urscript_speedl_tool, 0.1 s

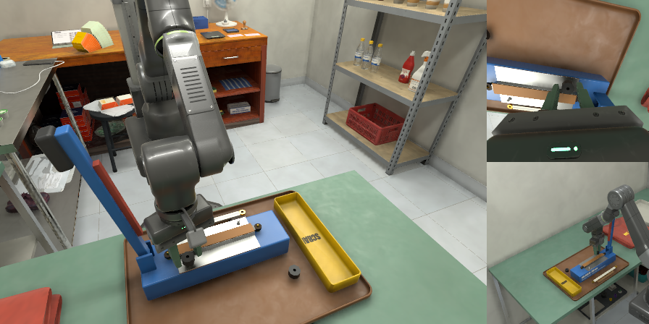R -115 476 336, 0 100 0, -81 0 -58, 34. Base. Camera 573, 0 59 80, 100 1 0

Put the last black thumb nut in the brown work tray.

speedl(in_tool([-0.003, 0.003, -0.001, 0.00, 0.00, -1.02]), a=5)
rq_move(209)
set_base([0.000, 0.000, 0.00])
